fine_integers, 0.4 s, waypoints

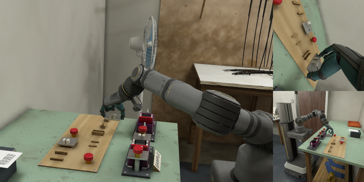R 528 -172 90, -1 -44 -90, 100 -3 0, 36, tips 13 6 105, 12 70 105, 5 38 53. Base. Camera 386 771 485, 6 -95 -30, -99 -8 6
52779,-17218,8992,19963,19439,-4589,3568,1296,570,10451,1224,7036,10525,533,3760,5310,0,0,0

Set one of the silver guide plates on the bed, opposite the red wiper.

45144,-26671,8593,19962,19436,-4678,2036,1388,2752,10172,1414,4956,10236,535,3768,5312,1,28,0
